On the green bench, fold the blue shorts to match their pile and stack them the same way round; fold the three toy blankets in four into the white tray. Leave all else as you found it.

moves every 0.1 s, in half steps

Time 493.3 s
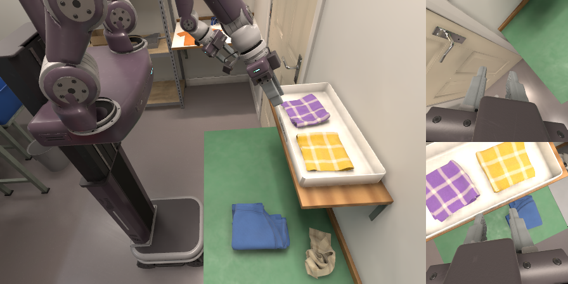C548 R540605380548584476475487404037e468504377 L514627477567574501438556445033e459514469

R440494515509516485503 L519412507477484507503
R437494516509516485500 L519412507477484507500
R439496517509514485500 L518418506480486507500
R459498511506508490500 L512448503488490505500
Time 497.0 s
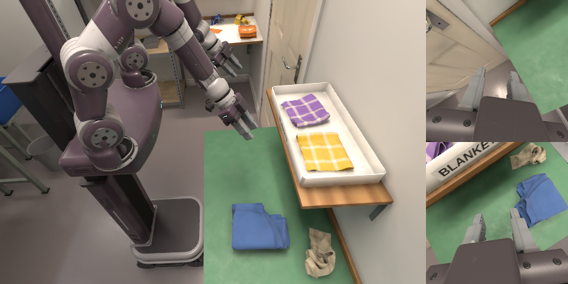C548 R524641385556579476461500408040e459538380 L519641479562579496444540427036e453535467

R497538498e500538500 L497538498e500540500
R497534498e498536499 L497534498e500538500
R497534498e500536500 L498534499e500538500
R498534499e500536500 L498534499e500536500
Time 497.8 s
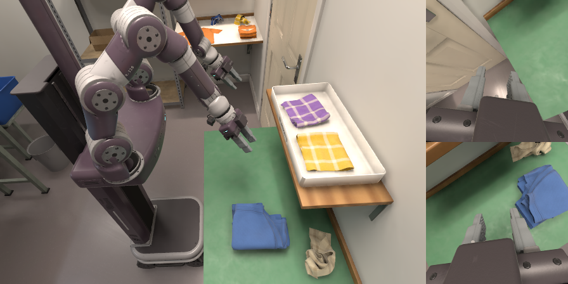C548 R524658385556579476461500408040e459554380 L519658479562579496444540427036e453551467

R498538499e500540500 L498538499e502540501
R498540499e500542500 L497540498e500540500
R498538499e500540500 L497538498e500540500
R497534498e498536499 L498534499e498538499
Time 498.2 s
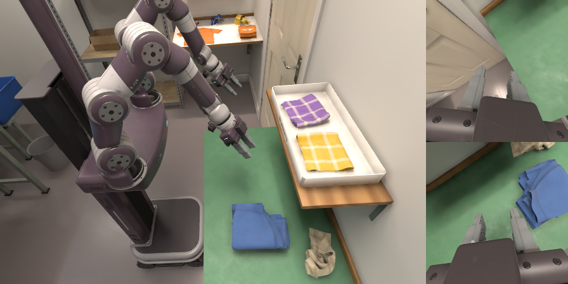C548 R524665385556579476461500408040e459562380 L519665478561579496444540427036e453559467

R497534498e500536500 L498534499e498536499
R498536499e500538500 L498534499e500536500
R498538499e502540501 L497536498e500538500
R499536497e500538500 L497536498e500538500
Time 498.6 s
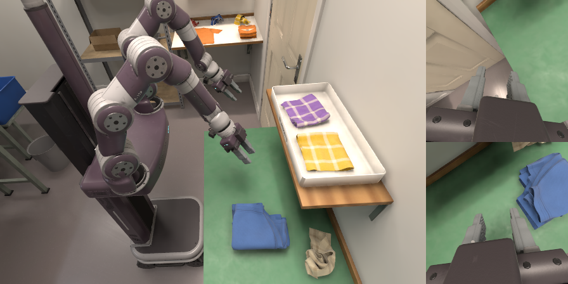C548 R524674385556579476461500408040e459570380 L519674478561579496444540427036e453567467

R498534499e500536500 L498534499e500536500
R497534498e500536500 L498534499e500536500
R497534498e500536500 L498534499e500536500
R498534499e498536499 L498532499e500536500
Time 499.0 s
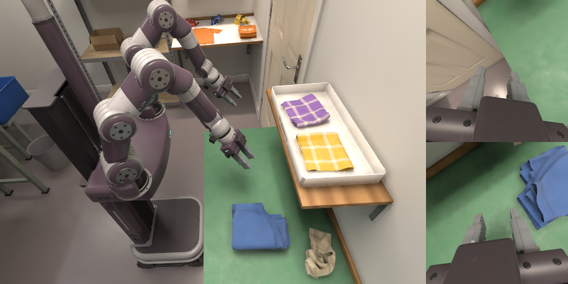C548 R524681385556579476461500408040e459577380 L519681479562579496444540427036e453575467

R498534499e500538500 L498534499e500536500
R498536499e500538500 L497536498e500538500
R498534499e500536500 L497534498e498538499
R498536499e500538500 L498536499e500538500
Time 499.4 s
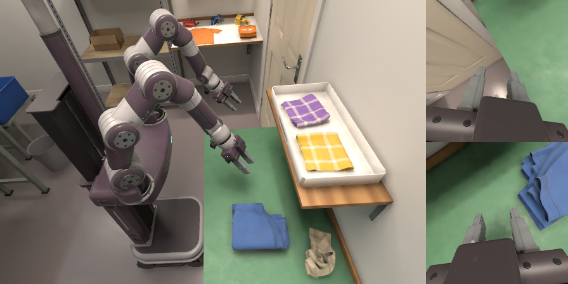C548 R524689385556579476461500408040e459585380 L519689478562579496444540427036e453582467

R497536498e500538500 L498536499e500538500
R498536499e500538500 L498536499e500538500
R498534499e500536500 L499534497e498536499
R498536499e500538500 L498534499e500536500
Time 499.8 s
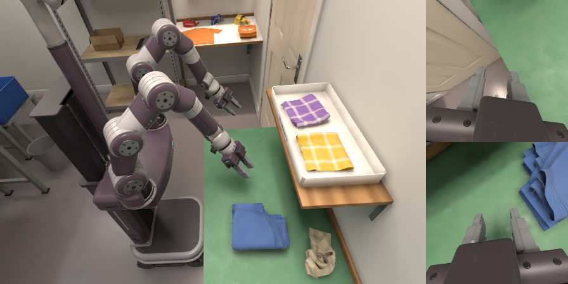C548 R524697385556579476461500408040e459593380 L519697478562579496444540427036e453590467

R497534498e498536499 L498532499e498534499
R498528499e497532498 L497528498e497532498
R498520499e495526497 L497520498e492528498
R498514499e497518498 L498512499e494518499
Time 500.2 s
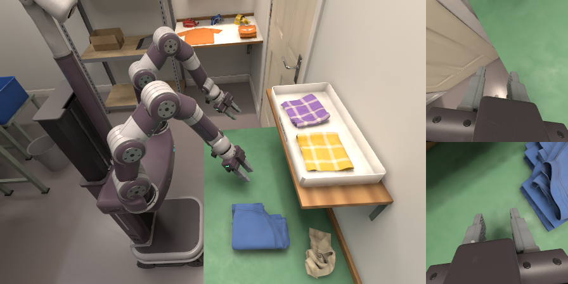C548 R524703385556579476461500408040e458600379 L519703478562579496444540427036e452597467

Re498510499 L498506499e500510500
hold
hold
hold
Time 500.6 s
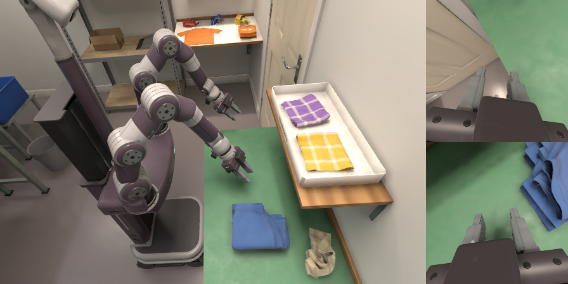C548 R524704385556579476461500408040e458601379 L519704478562579496444540427036e452598467

R524514495499502497500
R550526495498506496500
R562532493498508496500
R562528493499508495500
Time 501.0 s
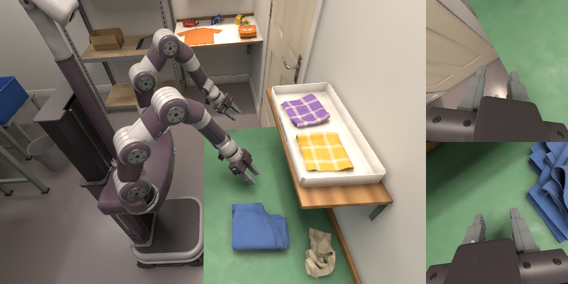C548 R533709384557578473457499409040e465606381 L519704478562579496444540427036e452598467

R559524491497508493500
R557522490497508493500
R557520487499508495500
R557516487499508495500
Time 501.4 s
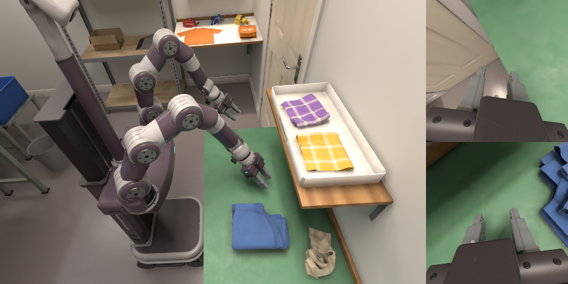C548 R545714382558575468452499412040e474614383 L519704478562579496444540427036e452598467

R555514486499508495500
R554512483499510495500
R552510475499512497500
R553508469500514500500
